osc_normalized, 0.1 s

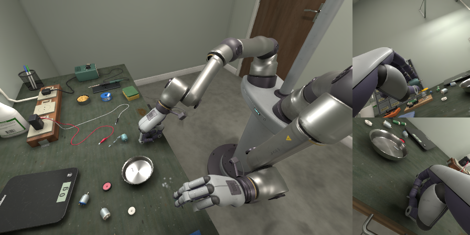R 668 226 -9, 4 2 -100, 92 39 5, 0, tips 17 42 113, 23 55 113, 6 32 89, -11 28 79. L 570 506 100, 89 9 -45, -43 -18 -89, 15, tips 17 -36 137, 24 -67 138, 5 -67 137, -11 -28 70. Camera 593 657 524, -5 -73 -68, -100 8 0

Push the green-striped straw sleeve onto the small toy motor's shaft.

[-0.002, 0.000, 0.003, 0.000, 0.000, 0.000, 0.99, -0.004, 0.006, 0.000, 0.000, -0.008, -0.002, 0.000, 0.000, 0.000, 0.000, 0.000, -0.007, -0.002, -0.005, 0.000, 0.000, 0.000, 0.000, 1.00, 0.000, 0.000, 0.000, 0.000, 0.000, 0.000, 0.000, 0.000, 0.000, 0.000, 0.000, 0.000]
